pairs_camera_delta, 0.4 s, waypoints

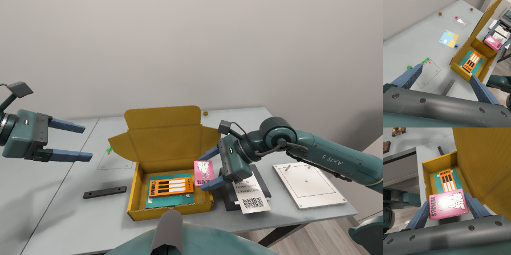R 37 125 413, -71 54 45, -2 -66 75, 79. L -285 37 381, 57 26 78, 59 54 -60, 110. Base. Head -7 41. Camera 488, 0 -75 -66

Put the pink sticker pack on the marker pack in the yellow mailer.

R: position x=-86 y=+15 z=+5 rotation rx=-0.1 ry=-3.5 rz=-3.3 grip=-3 | L: position x=+0 y=+0 z=+0 rotation rx=+0.0 ry=+0.1 rz=+0.0 | head pan=+0.1 tilt=+0.0
